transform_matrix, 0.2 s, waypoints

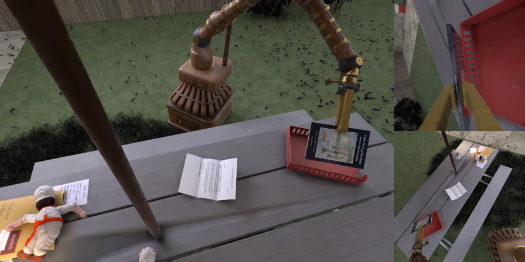R 521 1024 201, 80 23 -56, -54 -15 -83, 8. Camera 1411 753 932, -56 -32 -77, -50 86 1
matrix: 0.270 -0.537 0.799 0.521 -0.963 -0.147 0.226 1.024 -0.004 -0.831 -0.557 0.201; gripper: 0.008

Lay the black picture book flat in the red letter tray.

matrix: 0.269 -0.527 0.806 0.523 -0.963 -0.146 0.226 1.023 -0.002 -0.837 -0.547 0.158; gripper: 0.000
